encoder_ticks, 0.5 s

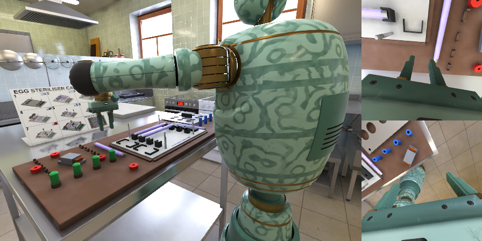R joints 145 54 -126 119 -95 100 -156, 399 -260 240, 0 0 -100, 0 -100 0, 110. L joints 90 61 -85 82 122 -108 66, 519 427 98, 0 0 -100, -17 98 0, 34. Torso joints 338. Base. Camera -298 576 323, 80 -54 -26, -56 -83 -3
3701,2667,618,3407,968,3185,274,110,3077,2745,1081,2987,3432,817,2796,34,338,0,0,2048

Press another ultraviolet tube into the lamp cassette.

3699,2662,619,3404,969,3184,274,110,3076,2743,1081,2981,3431,819,2792,34,338,-36,-58,2144
